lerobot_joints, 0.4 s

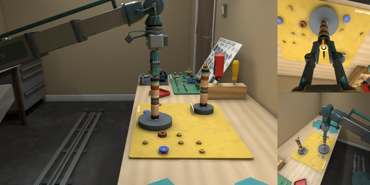R joints 20 106 153 154 0 -106 167, 743 -251 226, 0 0 -100, 12 99 0, 19. Torso joints 554. Base. Camera 448 -1092 424, 25 92 -30, 96 -27 -3
{"j1.pos": 19.8, "j2.pos": 105.9, "j3.pos": 152.5, "j4.pos": 153.6, "j5.pos": -0.2, "j6.pos": -105.8, "j7.pos": 167.2, "grip.pos": 20, "t1.pos": 554.4, "forward.pos": 0.0, "left.pos": 0.0, "turn_left.pos": 0.0}

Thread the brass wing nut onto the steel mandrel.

{"j1.pos": 19.8, "j2.pos": 105.9, "j3.pos": 152.6, "j4.pos": 153.6, "j5.pos": -0.2, "j6.pos": -105.8, "j7.pos": 167.2, "grip.pos": 59, "t1.pos": 554.4, "forward.pos": 0.0, "left.pos": 0.2, "turn_left.pos": 0.0}
